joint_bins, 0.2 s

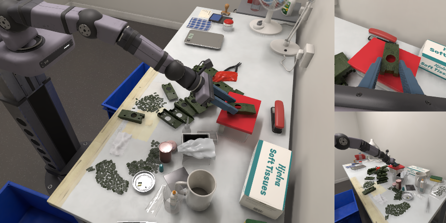R joints -7 81 40 68 10 105, 848 140 869, 79 26 -56, 31 -95 1, 44. Torso joints 820. Camera 854 -539 1503, -26 64 -73, 93 38 0

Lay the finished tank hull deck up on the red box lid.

127 129 128 131 127 126 82 128
